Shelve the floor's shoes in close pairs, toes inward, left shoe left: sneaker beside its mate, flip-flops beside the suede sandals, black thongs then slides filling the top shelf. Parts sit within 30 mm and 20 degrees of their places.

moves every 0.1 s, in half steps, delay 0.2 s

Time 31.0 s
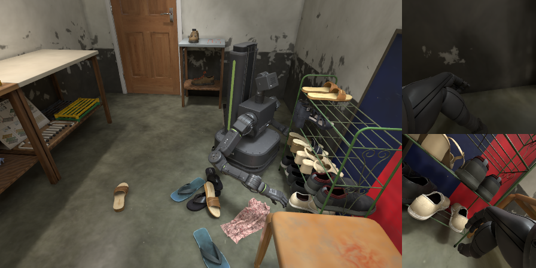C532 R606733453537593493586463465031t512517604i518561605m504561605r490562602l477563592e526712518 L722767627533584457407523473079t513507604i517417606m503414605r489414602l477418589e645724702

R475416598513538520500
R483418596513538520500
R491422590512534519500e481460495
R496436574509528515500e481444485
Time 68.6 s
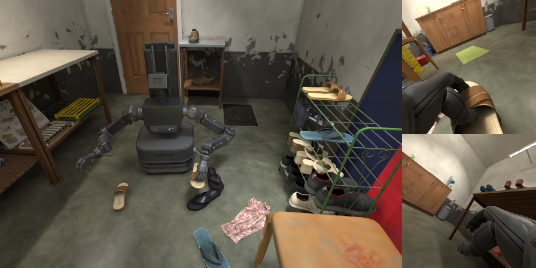C532 R328714495477564426460425448031t513517605i518561605m503561605r490561602l477563592e319719606 L493733501465593494502507600030t514481604i517435605m503442604r490441602l477431591e551709589

R432562595516542505500e534516570
R436558600516542508500e537510570 Ll500501500
R440552605517540509500e538506569
R442550608519540511500e538502569
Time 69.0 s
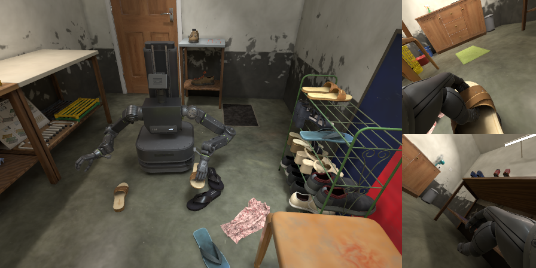C532 R315725510459569440449428453031t513517605i518561605m503561605r490561602l477563592e325723619 L493733501465593494502507600030t514481604i517435605m503442604r490441602l477431592e551709589

R446546610520540510500e539500566
R449544610520538510500e555510564
R454538607519534511500e567516560
R463534589516528508500e561516546
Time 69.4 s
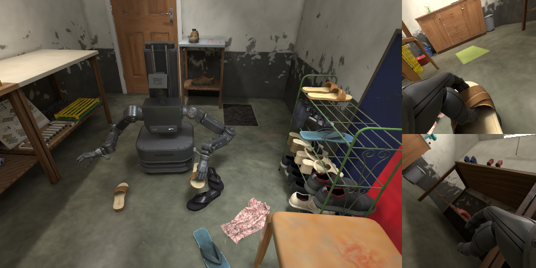C532 R304733529443571459443430458031t513517605i518561605m503561605r490561602l477563592e331723631 L493733501465593494502507600030t514481604i517435605m503442604r490441602l477431592e551709589

R471526570513522507500e553514532
R482516542508514504500
R492508522504508502500
R498502507
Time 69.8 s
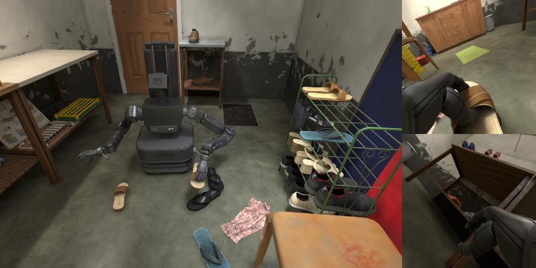C532 R297739545434571474440430461031t513517605i518561605m503561605r490561602l477563592e341725641 L493733501465593494502507600030t514481604i517435605m503442604r490441602l477431592e551709588

hold
hold
Ll501502500
hold
R500500500
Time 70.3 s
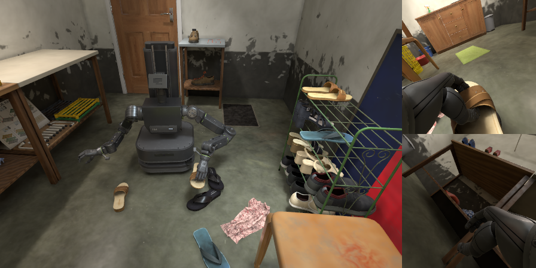C532 R297739546433571477439430462031t513517605i518561605m503561605r490561602l477563592e343726642 L493733501465593494502507600030t514481604i517435605m503442604r490441602l477431591e551709588

hold
R499502498 Ll500502500
hold
R500500500
hold
Ll500503501
B500500502
Ll500502500 B501500506
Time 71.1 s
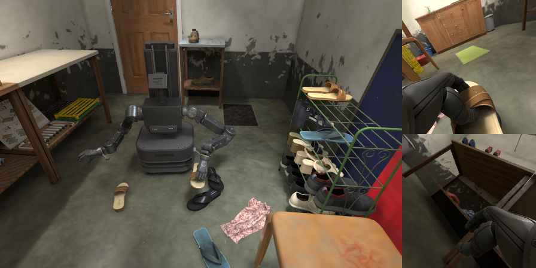C532 R297740546433571477439430462031t513517605i518561605m503561605r490561602l477563592e343726641 L493733501465593494502507600030t514481604i517435605m503442604r490441602l477431591e551709588

Lr500504499l500501500 B501499513
B502499520
Ll500502500 B503499527
B504499533
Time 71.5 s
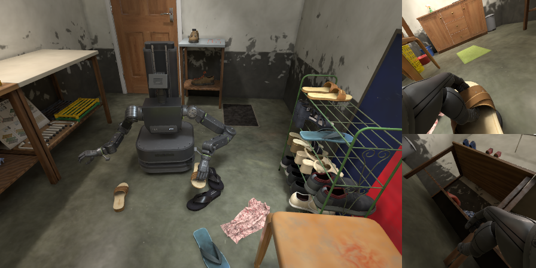C532 R298740543434571476440430461031t513517605i518561605m503561605r490561602l477563592e343726639 L495733502465593494500507600030t514481604i517435605m503442604r490441602l477431591e551709591

B505499539
Lt499493499r500503500 B505498546
Ll500502500 B505498552
B506498557
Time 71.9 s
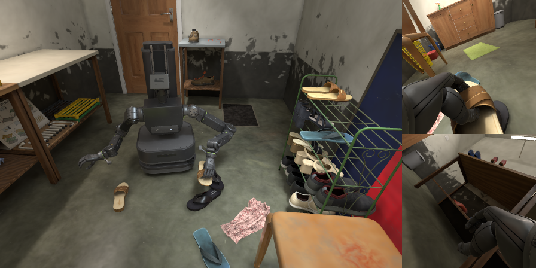C532 R306740529436571469444430455031t513517605i518561605m503561605r490561602l477563592e341726629 L506733508466593490490507599030t514481604i517435605m503442604r489441601l477431591e553709601

Ll501503500 B507498561
B508498566
B508498570
B508498574
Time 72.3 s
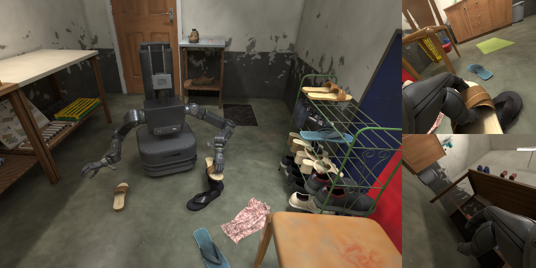C532 R322740506442571459453430446031t513517605i518561605m503561605r490561602l477563592e340726611 L524733519468593485473507596030t513481604i517435605m503442604r489441602l477431591e554709619

B509497577
Ll500503501 B509497580
B509497581
Ll500502500 B509498583
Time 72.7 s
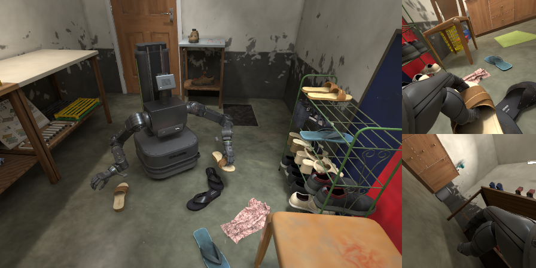C532 R350739481453571447466430437031t513517605i518561605m503561605r490561602l477563592e344726587 L543733538472593478453507588030t513481604i517435605m503442604r489441602l477432591e551709642

Lr501503499l500501500 B510498584
B510497584
Ll501502500 B509497584
B509497583
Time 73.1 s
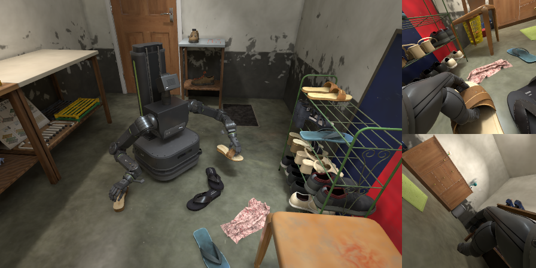C532 R386740461468571437483430431031t513517605i518561605m503561605r490561602l477563592e354726562 L559733565478593471432507573030t513481604i517435605m503442604r489441602l477431591e541709667

B509498582
B509498580
B509497577
B508497574
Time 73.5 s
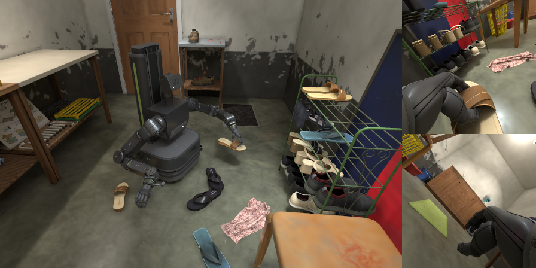C532 R427740450485571431501430428031t513517605i518561605m503561605r490561602l477563592e370726540 L568733594486593467416507554030t513481604i517435605m503442604r490441601l477431591e524709689

Ll500502500 B508498570
B508498566
B507498562
Ll500503501 B506498558
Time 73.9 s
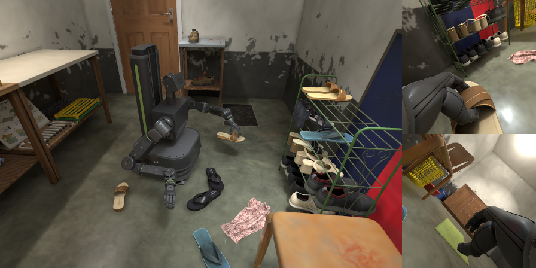C532 R465740450501571429517430430031t513517605i518561605m503561605r490561602l477563592e389726524 L570733622494593465406507533030t513481604i517435605m503442604r490441601l477431591e506709704

B505498552
B505498546
Ll500501500 B505499540
B504499534
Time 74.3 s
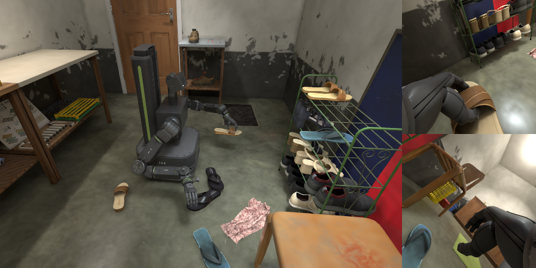C532 R494740455513571430529430434031t513517605i518561605m503561605r490561602l477563592e406726516 L567733643500593464402507516030t513481604i517435605m503442604r490441601l477431592e489709713

B503499527
B502499521
B502499514
B501500507
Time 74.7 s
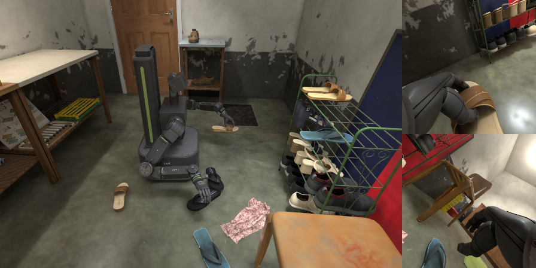C532 R510740461520571432536430438031t513517605i518561605m503561605r490561602l477563592e417726512 L563733656504593464400507506030t513481604i517435605m503442604r490441601l477431591e478709717

hold
hold
hold
R499500496
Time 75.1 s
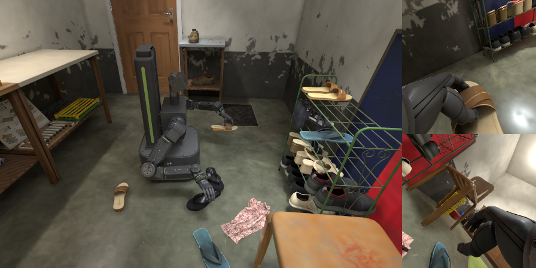C532 R515740463522571433537430439031t513517605i518561605m503561605r490561602l477563592e420726511 L562733659505593465400507503030t513481604i517435605m503442604r490441601l477431591e475709718

R496504475502506496500
R491510449504512492500
R486516417506520488500e521510491
R482520395506526485500e530512487
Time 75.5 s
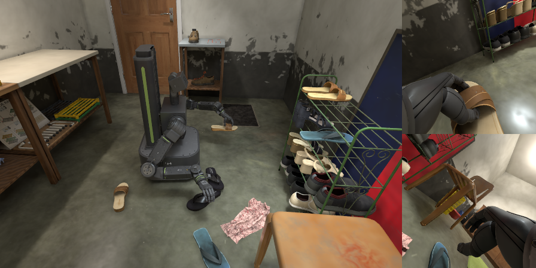C532 R514740461522571433536430438031t513517605i518561605m503561605r490561602l477563592e420726511 L562733659505593465400507503030t513481604i517435605m503442604r490441601l477431591e476709718

R479524382507532482500e541516484
R477528379508536481500e551522484
R478532383507538479500e559524485
R479536395508538478500e566526487
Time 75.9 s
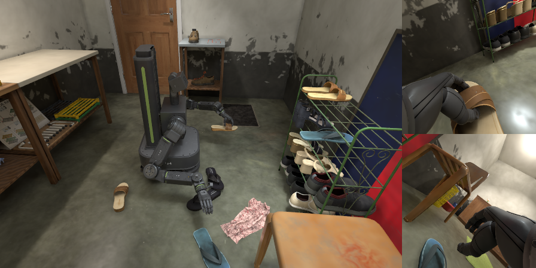C532 R511744443518572433519430431031t513517605i518561605m503561605r490561602l477563592e425728509 L562733659505593465400507503030t513481604i517435605m503442604r490441601l477431591e476709718

R481542411508540478500e568526493
R482546428508540478500e570528496
R486552445507540479500e571526500
R487558457507538479500
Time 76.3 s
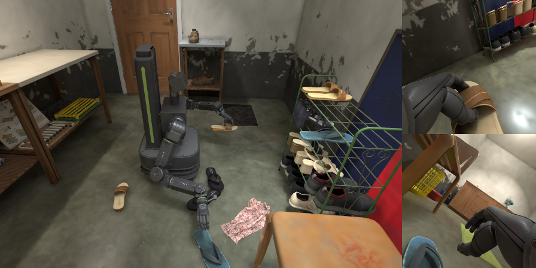C532 R508751425511574433493434426031t513517605i518561605m503561605r490561602l477563592e435732507 L562733659505593465400507503030t513481604i517435605m503442604r490441601l477431591e476709718

R490574465507532482500
R494586469505526486500
R497582477504516492500
R499568486
